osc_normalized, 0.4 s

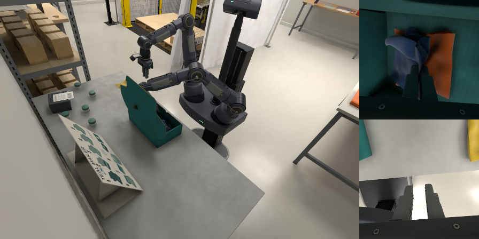R 357 -352 181, 0 0 -100, 0 -100 0, 18. L 496 -48 51, -1 54 -84, 1 -84 -54, 3. Base. Camera 992 606 885, -53 -49 -69, -74 66 10

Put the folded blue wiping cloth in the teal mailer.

[0.000, 0.000, 0.000, 0.000, 0.000, 0.000, 0.68, 0.000, 0.000, 0.000, 0.000, 0.000, 0.000, 0.68, 0.000, 0.000, 0.000]
